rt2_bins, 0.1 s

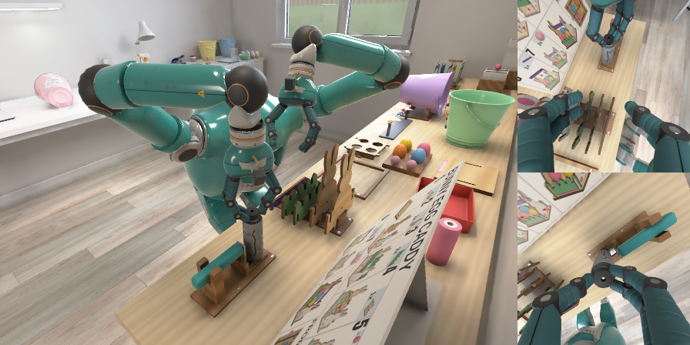R 499 -247 918, 0 0 -100, -28 -96 0, 19, tips 0 -21 145, 12 16 147, -12 15 147. L 412 -89 989, 28 -42 -86, -86 -51 -3, 59, tips 0 39 145, 12 -37 146, -12 -37 146. Base. Camera 883 -472 1261, -73 46 -50, 55 84 -3

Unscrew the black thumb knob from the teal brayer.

0 127 128 128 128 128 168 245 128 128 128 128 128 128 128 128 128 128 128 128 128 128 128 135 128 128 128 128 128 128 128 128 128 128 128 128
